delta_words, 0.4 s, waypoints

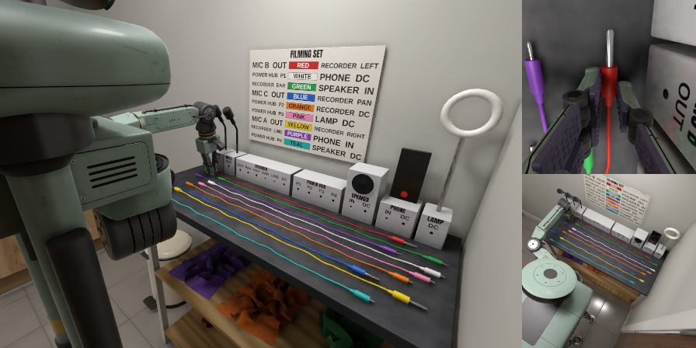R -192 380 991, 6 98 18, 61 -18 77, 13. Base. Camera 1252, 1 37 93, 100 -3 0

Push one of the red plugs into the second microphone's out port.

R left 1 up 6 near 1 tipaway 0 close 13 B500500500
